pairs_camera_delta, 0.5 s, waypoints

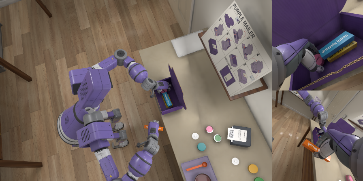R 111 246 1454, 17 14 98, 6 -99 13, 19, tips 15 30 125, 21 65 126, 4 64 125, -13 63 121. L 210 2 1665, 15 33 93, -95 32 4, 54, tips 15 -12 125, 21 -80 126, 4 -81 125, -13 -75 122. Base. Camera 1599, -15 -34 -93

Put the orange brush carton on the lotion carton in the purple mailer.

R: position x=+0 y=-1 z=+0 rotation rx=+0.0 ry=+0.1 rz=+0.2 grip=-15 thumb thumb_x=-1 thumb_y=+12 thumb_z=-3 index index_x=+0 index_y=-6 index_z=-2 middle middle_x=+0 middle_y=-2 middle_z=-1 ring ring_x=+0 ring_y=-3 ring_z=-1 | L: position x=+0 y=+0 z=-1 grip=+9 thumb thumb_x=+0 thumb_y=+4 thumb_z=+0 index index_x=+0 index_y=-6 index_z=+0 middle middle_x=+0 middle_y=-4 middle_z=+0 ring ring_x=+0 ring_y=-10 ring_z=+0 | base forward=+0 left=+0 turn_left=+0.0
